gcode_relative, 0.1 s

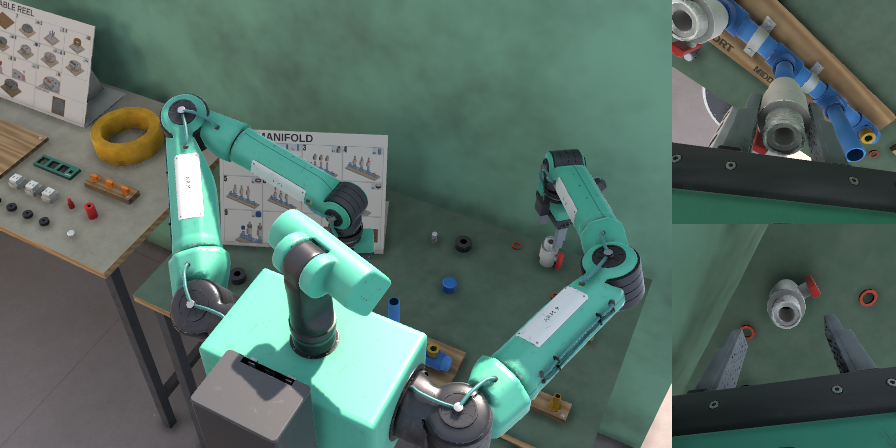R 769 -207 109, 1 0 -100, -73 -68 -1, 72. L 363 115 201, 0 1 -100, 50 -87 -1, 41. Base. Camera -550 -434 1443, 59 37 -71, 49 -87 -5

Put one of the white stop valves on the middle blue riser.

T2 G91 G1 X-0.6 Y0.5 Z-3.7 A0.0 B0.0 C0.0 S31.6
